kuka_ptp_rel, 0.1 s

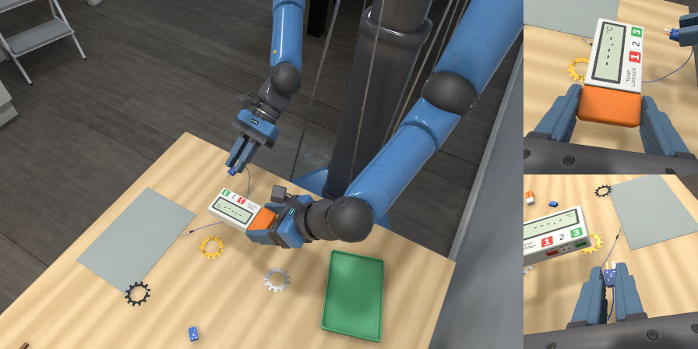R joints -27 -27 109 -43 -42 -123, 414 -158 121, 80 -10 -59, -13 -99 0, 15. L joints -10 14 72 47 -79 95, 511 -25 121, 1 -73 -68, -100 -2 0, 65. Torso joints 832. Base. Camera 865 182 820, -52 -31 -79, -52 85 1

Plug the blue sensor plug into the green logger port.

R: PTP_REL {A1 1.45, A2 0.06, A3 -0.02, A4 3.50, A5 2.56, A6 -4.94}
R: GRIP(0.0)
L: PTP_REL {A1 -0.43, A2 -0.17, A3 0.22, A4 -0.04, A5 0.28, A6 0.34}
L: GRIP(55.8)
